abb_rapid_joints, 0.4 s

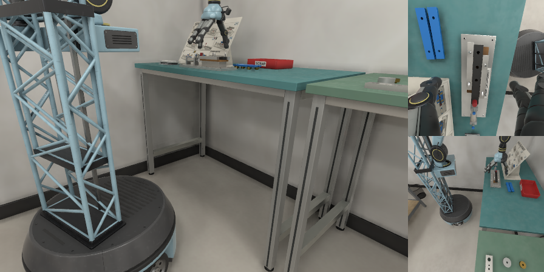R joints 7 23 -16 116 9 41 170, 593 -200 969, 0 -1 -100, -95 31 -1, 152, tips 0 -89 176, 30 125 157, 0 87 178, -30 123 158. Torso joints 480. Base. Camera -510 -825 951, 80 49 -35, 53 -85 1
MoveAbsJ [7.4,23.3,-15.6,116.2,8.9,41.3,169.7], vmax, fine, tool0;
g_MoveTo 152.2;
Set_thumb [0.0,-88.7,176.0];
Set_index [30.3,124.8,156.8];
Set_middle [0.0,86.8,178.3];
Set_ring [-30.3,123.2,158.4];
Set_torso [480.4];
Set_base [0.0,0.0,0.0];

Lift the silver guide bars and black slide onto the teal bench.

MoveAbsJ [5.3,24.0,-18.2,116.3,10.6,40.9,168.1], vmax, fine, tool0;
g_MoveTo 152.3;
Set_thumb [0.0,-88.9,175.9];
Set_index [30.3,124.4,157.2];
Set_middle [0.0,87.2,178.4];
Set_ring [-30.3,125.2,156.5];
